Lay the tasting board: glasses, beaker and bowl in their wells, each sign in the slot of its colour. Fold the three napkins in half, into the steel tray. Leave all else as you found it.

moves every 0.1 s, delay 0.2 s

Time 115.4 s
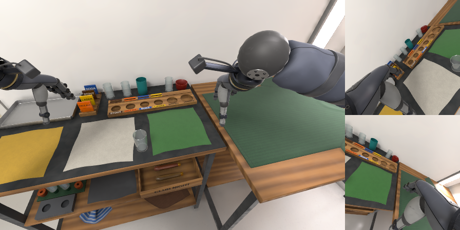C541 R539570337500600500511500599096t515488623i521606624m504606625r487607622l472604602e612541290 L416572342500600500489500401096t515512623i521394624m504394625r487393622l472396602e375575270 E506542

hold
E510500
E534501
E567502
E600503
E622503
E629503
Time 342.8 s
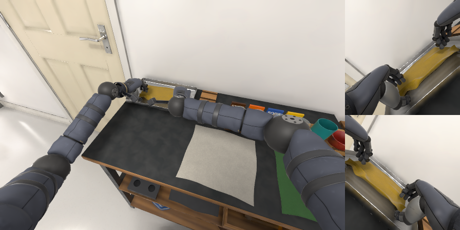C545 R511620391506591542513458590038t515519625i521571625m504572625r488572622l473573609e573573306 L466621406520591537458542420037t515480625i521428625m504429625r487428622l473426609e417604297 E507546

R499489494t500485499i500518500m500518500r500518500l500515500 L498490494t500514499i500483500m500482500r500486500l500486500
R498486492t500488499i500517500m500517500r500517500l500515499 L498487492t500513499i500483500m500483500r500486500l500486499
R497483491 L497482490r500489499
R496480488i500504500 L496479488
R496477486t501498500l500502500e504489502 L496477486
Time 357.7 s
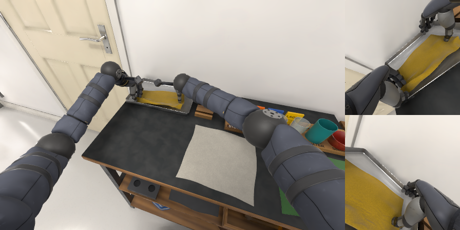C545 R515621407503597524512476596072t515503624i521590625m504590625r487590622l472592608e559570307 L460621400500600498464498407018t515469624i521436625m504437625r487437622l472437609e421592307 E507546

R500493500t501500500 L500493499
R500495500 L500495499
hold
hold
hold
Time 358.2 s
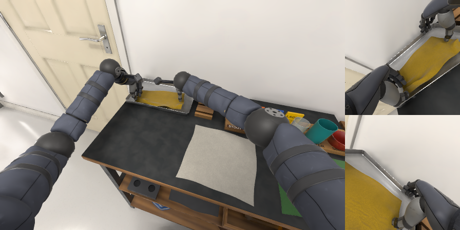C545 R515618407504597524512476596073t514503624i521590625m504590625r487590622l472592608e560569308 L460618400500600499464499407016t515469624i521438625m504438625r487437622l473435609e421592308 E507546

R499494499 L500494499
R499487497 L500487498
R500479495 L499479495
R500475491 L500475491500501500500t500505500i500495500m500495500r500495500l500495500
R501476480499500500500 L502476483500502500500t500513500i500487500m500487500r500487500l500488500
R503482469498501500500e531492498 L505482475500502500500t500521500i500479500m500479500r500479500l499481500
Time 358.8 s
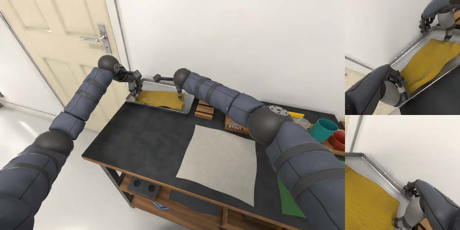C545 R515613406503597524512475596073t515503624i521590625m504590625r487590622l472592608e562567308 L460613399500600498464499407016t515469624i521438625m504438625r487437622l473435609e420590308 E507546

R505490462497501501500 L509490472500503500500t500523500i500477500m500482501r500482501l500480500
R505496460496501501500 L511496473500503500500m500484500r500485500
R505499460495502501500 L512499475500503500500l501494499
R505499461495502500500 L512499477500503500500r500495499l500497499
R505499460495501500500e519500495 L513499479500503499500l500497499
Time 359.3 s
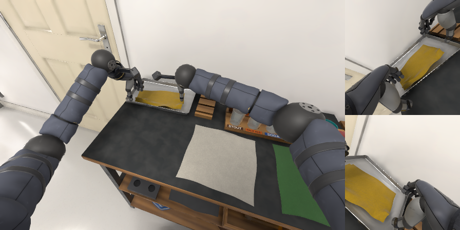C545 R516605390503598521513479597073t515503624i521590625m504590625r487590622l472592608e577564307 L463605387500600499460499408065t515494624i521412626m504415626r487414622l472411609e415592305 E507546

R505499460495501501500e520499494 L514499479500503499500
R505499460495502501500e518500494 L514499479500504500500
R505500460495502501500e515501494 L515498480500504500500e497502497
R507500460495502500500e515501494 L516499480500503500500
R509500461495502500500e516502493 L517500479500503500500
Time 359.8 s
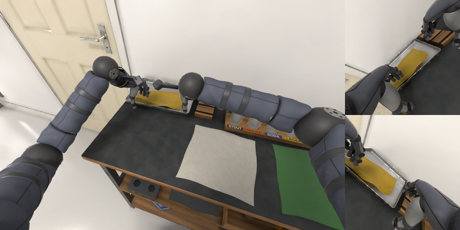C545 R519604368502599514517486598073t515503624i521590625m504590625r487590622l472592608e588565304 L470604375500600500455500411072t515497624i521410625m504410625r487409621l472407608e413596301 E507546

R514501463495501501500e518503491 L522500478500503500500
R520502466495501501500e524502488 L526500479500503500500
R526502470495501501500 L531501480500503500500
R530503474495502500500 L533502481500503499500
R532503476 L534503479
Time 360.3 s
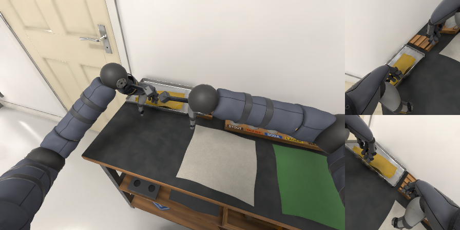C545 R525604347501600506519494598073t515503624i521590625m504590625r487590622l472592608e598566299 L481604363500600501450501414072t515497624i521410625m504410625r487409621l472407608e415598300 E507546

R533503477 L533503477500501500500
R533503476 L533502477
R533503476 L533502477
R533503477e532494469 L533503477
R533503477 L533503477
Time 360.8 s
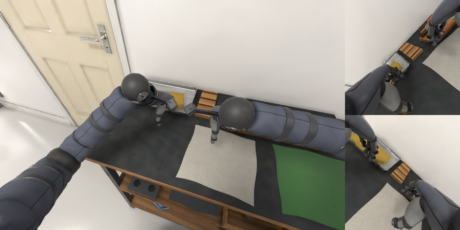C545 R542605334501600502521498598073t515503624i521590625m504590625r487590622l472592608e615567287 L499606351501600501447501415072t515497624i521410625m504410625r487409621l472407608e425602302 E507546

R533504477 L533504477
R532507478 L533507477
R531514480 L531514479
R528520483 L527520483e513504497
R522524488 L521524488e503500500
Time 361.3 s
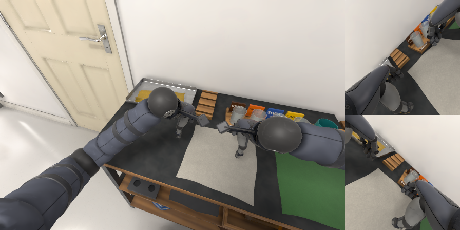C545 R560608321501600502521498598073t515503624i521590625m504590625r487590622l472592608e631565267 L517608339501600501447501415072t515497624i521410625m504410625r487409621l472407608e439605303 E507546

R515525492 L515524493e501503498
R510521495 L510521496e502506495
R507514497 L507514497
R504507499 L503507498
hold
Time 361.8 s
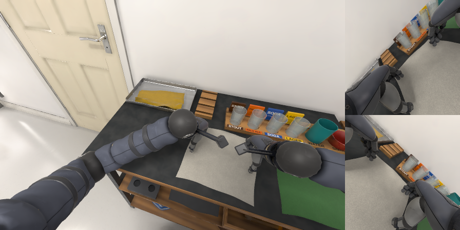C545 R571620315501600501521498598073t515503624i521590625m504590625r487590622l472592608e637566252 L528620333501600501447501415072t515497624i521410625m504410625r487409621l472407608e443608301 E507546

L500500500
hold
hold
R500500500i500501500m500501500r500502500l500501499 L500501500t500501500i500499500m500499500r500499500l500499500
R499501500 L499501500
R499503500r500501500 L499503500
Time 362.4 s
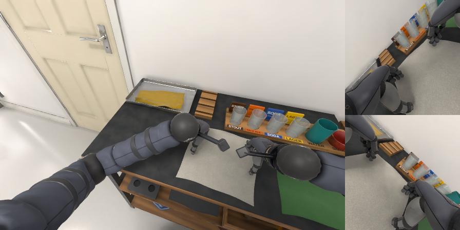C545 R572622315501600501521498598073t515503624i521590625m504590625r487590622l472592608e638566251 L529622332501600501447501415072t515497624i521410625m504410625r487409621l472407608e443608300 E507546

R499504500l501499501 L499503500
R499504500 L499504500
R499503500 L498504500
R500503500l500501500
L499501500
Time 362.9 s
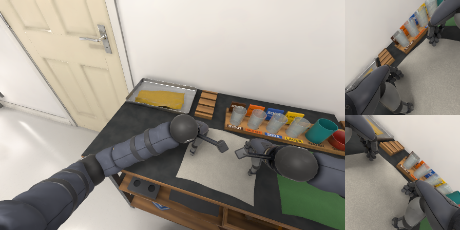C545 R572623315501600501521498598074t515503624i521591625m503591625r487592622l473592608e637567251 L528623332501600501447501415074t515498624i521409625m504409625r487408621l472408608e443609300 E507546

R500501499 L500501500
hold
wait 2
R500501500 L500500500
R500503500 L500501500
R500504500 L500502500
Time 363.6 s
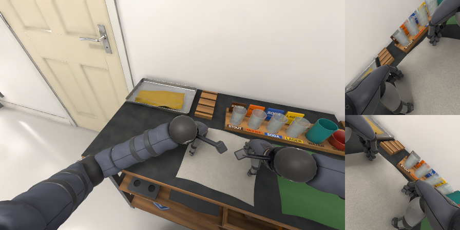C545 R572624315501600502521498598074t515503624i521591625m503591625r487592622l473592608e637567251 L528624332501600501447501415074t515498624i521409625m504409625r487408621l472408608e442609299 E507546

R500504500 L500502500
R500504500t501500501 L500502500
R500504500 L500502500
Rm501500500 L500503500
hold
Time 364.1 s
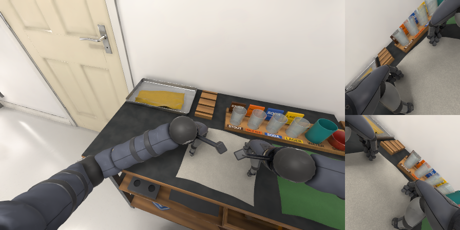C545 R572625315501600501521499598074t514503624i521591625m503591625r487592622l473592608e637568251 L528625333501600501447501415074t515498624i521409625m504409625r487408621l472408608e442610299 E507546

Rt502499500
hold
R500503500t501504500i500497500m500499500r500493500l500495501 Lt500495500i500502500m500501500r500506500l500505501
Rt501515500i500492500m500496500 Lt501487500i500506500m500503500
Rt502525499i500487500m500493500 L500503500t501479500i500510501m500506500
R501504500t502525499i500488500m500492500r500497500l499500499 Lt501480499i500509500m500507500r500503500l500500499
R501504502501500500500t503528496i500488499m500491499r500495500l499499499 Lt502476498i500510500m500508500r500504500l499500499
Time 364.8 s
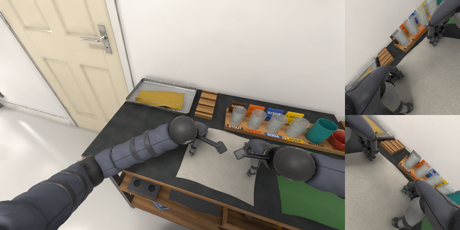C545 R571625315501600501521499598071t514503624i521588625m504591625r487587622l473586610e637568252 L528625333501600501447501415071t515496624i521411625m504409625r487413621l473414610e442610299 E507546

R502504503t502520497i500493499m500493499r500493500l499496498 Lt501484498i500508499m500507500r500507500l499503499
Rt502514498i500497500l500495499 Lt501492499i500504500
Rt501499501i500504501m500500501r500499500l499502498 L500504501t500506501i500499500m500501500r500501500l500499498
Rt500491501i500509501m500504501r500504500l499507499 Lt499515502i500495500m500499500r500497500l500495499
R501503502t500489501i500510500m500505501r500505500l499507499 Lt499516501i500494500m500498500r500496500l500495499
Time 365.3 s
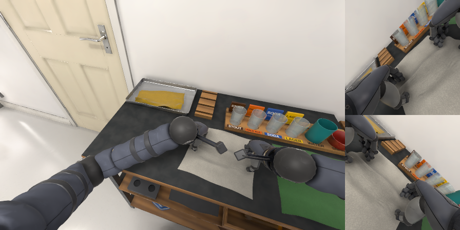C545 R571625314500600501521499598039t515522623i521573625m504579624r488579622l473578610e637568251 L528625333501600501447502415036t516472623i521423625m504419625r487420621l473420611e442610299 E507546

Rt500487501 Lt499518501i500493500m500498500
Rt500487501i500503500 Lt499519501i500497500
Rt500487500 Lt499519500
Rt499486500 Lt499519500
Rt499486500 Lt499517500
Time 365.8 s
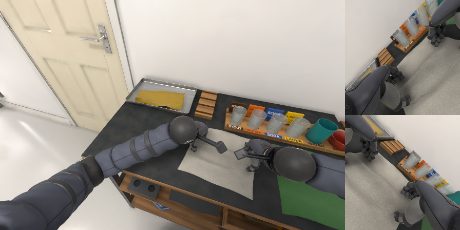C545 R572624315500600502521498598051t516517624i521583625m504583625r487583622l472585609e637568251 L529625333501600501447502415050t515481624i521416625m504417625r487417621l473415609e442610299 E507546

Rt499486500 Lt500515500
R500505498t500499500i500499500m500499500r500495500l500495500 Lt500499500i500503500m500501500r500505500l500505500
Rt500508500i500496500m500498500 Lt501482498i500510499m500505499
Rt501516498i500492499m500496499 Lt502468494i499516498m500508499
Rt501519497i500491499m500495499r500498500l500498500 Lt503464492i499517497m500510498r500504500l500503500
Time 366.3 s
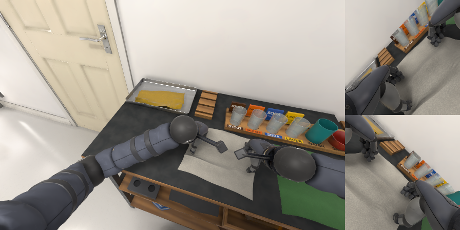C545 R572624315500600502521498598056t515513624i521583625m504583625r488583622l472584609e637568251 L529625333501600501447501415059t515491624i521417625m504417625r487417621l473416609e442609299 E507546

R501504501t502525495i500488499m500492499r500497500l500497500 Lt503472493i500514498m500511499r500507500l500507500
Rt502521496i500492499r500496500l500496500 L500503501t501493499i500508499m500510500r500510500l500510500
Rt501511499i500496500m500495500r500494500l500494500 L500504500t499506504i500502501r500510500l500510500
Rt499498501i500498500m500496500r500493500l500493500 Lt499510504i500499501r500508500l500508500
R500503499t499494503i500500501m500497501r500494500l501494500 Lt499509503m500506500r500506500l500506500
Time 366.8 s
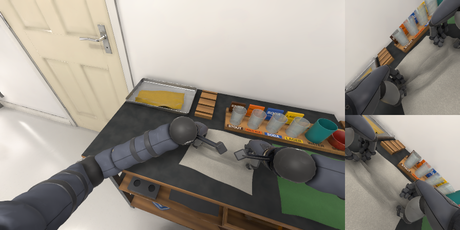C545 R571625315500600501521499598022t516536621i521570624m504575624r488576622l472578609e637568251 L528625333501600501447502415008t517455617i521437623m504427624r487428622l472426609e442610299 E507546

R500504499t499494502r500495500l501495500 Lt499507502i500498501
R500505499t500495502i500501501 Lt499519503i501487502m500495501r500489500l500488500
R500500500500500500500r500497500l500498500 L500500500500500500500t499519503i500486502m500492501r500485500l500486500
Ri500501500m500497500 Lt500518502i501485501m500491501
Rr500498500l500498500 Lt500515501i500491500l500495500
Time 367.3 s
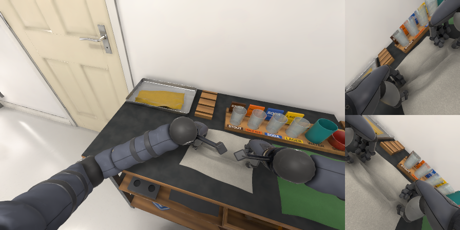C545 R572625315501600503521497598022t516534622i521568625m504573625r488568622l473570609e637568251 L529625333501600502447503415022t515468623i521435624m504428625r487434622l472432609e442610299 E507546

R500501500i500499500 Lt500513501i500498500m500499500
Lt500512501i500501500m500502500
Lt500511500
Rm500499500r500499500
hold
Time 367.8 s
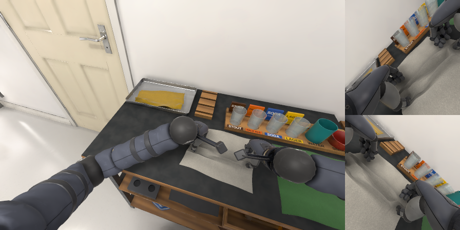C545 R572625315501600503521497598023t516532623i521569625m504570625r488565622l473567609e637568251 L529624333502600502447503415048t515484624i521421626m504421626r487421622l472419609e442610299 E507546

Rt499498501l500499500 Lt500502500i500501500r500501500l501501500
R500502500498500500500t499497501r500501500l500500501 Lt500496500i500503499m500502499r500506500l501506500
R500503501496500501500t499495501r500503500l500503500 L500503500t500498501i500501500m500501500r500501500l500501500
R500503501496500501500t499492501i500501500r500505500l500505500 L500504500t500495500i500502500m500502500r500504500l500504500
Rt499492501 Lt501488499i500505500m500503500r500504500l500503500
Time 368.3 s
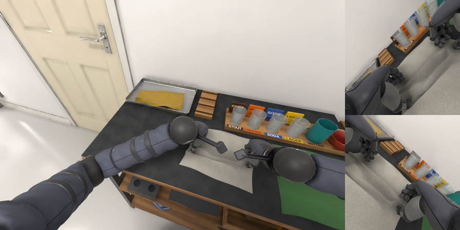C545 R572625315501600501521498598022t516533623i521569625m504569625r488565622l473567609e637568251 L529624333501600502447502415050t515488624i521423625m504422625r487423622l473421609e442610299 E507546

Rt500494501 Lt502482498i500509499m500505499l500504500
Rt500501501i500499501m500499501r500497500l500497500 L500503501t501497500i500502500m500502500
R500504499t500504500i500497500m500496500r500494500l500495500 L500503502t501501500i500504500m500505500r500505500l500505500
R500504498t500505500i500496500 Li500503500r500505500l500505500
R499504496t500506500i500494500m500495500r500494500l500495500 Li500504500m500505500r500505500l500505500
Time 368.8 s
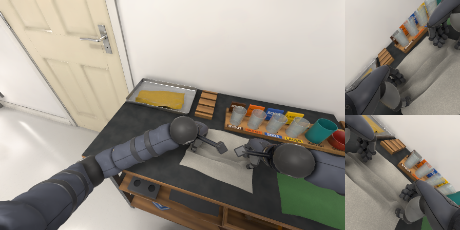C545 R572625316500600499521501598028t515526624i521569625m504569625r488569622l473571609e637568252 L529625333501600502447502415038t515482624i521430625m504427625r487429622l472426609e442610299 E507546

R499504495i500497500m500496500r500494500l500495500 Li500504500m500505500r500505500l500505500
R499504495t500506499i500498499m500496500r500494500l500495500 Li500504500m500505500r500505500l500505500
R499504494t500506500m500495500r500494500l500495500 Li500504500m500505500r500505500l500505500
R499503494m500496500r500494500l500495500 Li500504500m500505500r500505500l500506500
R499503494t500504500i500497499m500496500r500494500l500495500 Li500504500m500505500r500505500l500506500
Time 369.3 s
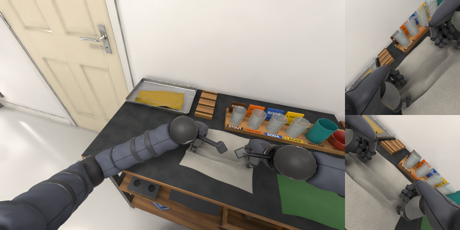C545 R571624315500600499521501598020t515532625i521571626m504563625r488559622l472563609e637568251 L529625333501600502447502415035t515484624i521434625m504434625r487436622l472434609e442610299 E507546

R499504495t500505500i500499500m500495500r500494500l500495500 Li500504500m500505500r500505500l500506500
R499504496t500504500r500494499l500495500 L499504500i500504500m500505500r500505500l501506500
Rt500504500i500499500m500495500r500495499l500495500 Li500504500m500505500r500506500l501506500
R500504497t500506500m500499500l500494500 Li500504500m500505500r500506500l500506500
Li500505500m500505500r500506500l500506500
